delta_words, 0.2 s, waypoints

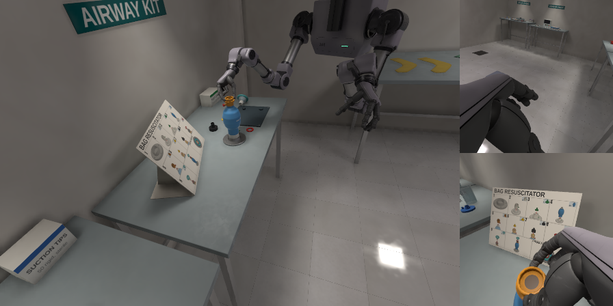R -56 410 996, 18 78 -59, -98 9 -18, 22, tips 11 20 124, 22 69 125, 5 45 62, -12 43 56, -28 40 51. L 389 410 679, -62 74 -26, -39 0 92, 96, tips 15 12 123, 26 -105 124, 5 -106 125, -16 -106 122, -40 -102 103. Base. Camera 654, -7 60 80, 99 12 0

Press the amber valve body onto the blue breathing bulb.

R tipleft 1 close 14t510541484i497460480m500500501r500499501l500499500 L down 1 B499500500
